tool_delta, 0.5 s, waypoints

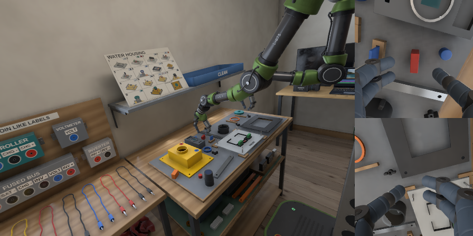R 433 413 1125, 0 100 0, 52 0 -85, 23, tips 0 -21 145, 12 20 147, -12 20 146. L 96 515 1045, 2 100 -2, -77 3 63, 52, tips 0 35 145, 12 -35 147, -12 -34 146. Base. Camera 586, -5 35 94, 99 16 0

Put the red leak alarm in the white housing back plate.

R500500500500500500501t500501500i500499500m500500500 L500502528500499497483t500491500i500510500m500508500 B500500500
